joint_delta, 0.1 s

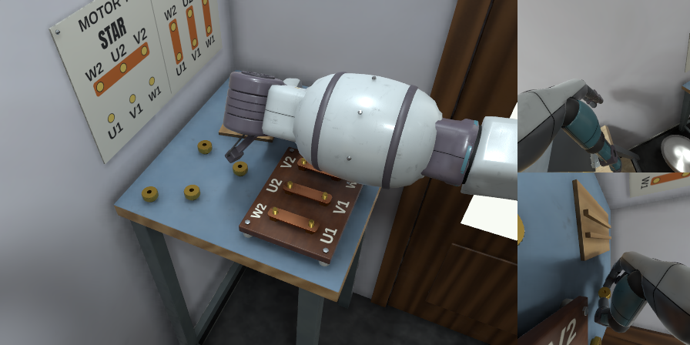R joints 48 17 -14 53 -36 -97 35, 709 -541 18, -61 -44 -66, 58 -82 1, 10, tips 25 35 133, 27 77 135, 9 55 79. L joints 61 19 -27 91 23 -95 26, 825 151 330, 0 0 -100, -100 0 0, 119, tips 21 13 152, 30 -130 154, 6 -130 154. Torso joints 554. Base. Camera 518 105 570, 33 -62 -71, -90 -43 -4

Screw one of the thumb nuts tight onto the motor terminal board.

R477510527567527498490490t500504498i501494497m500500500 L500500500501500500500500 B500500500
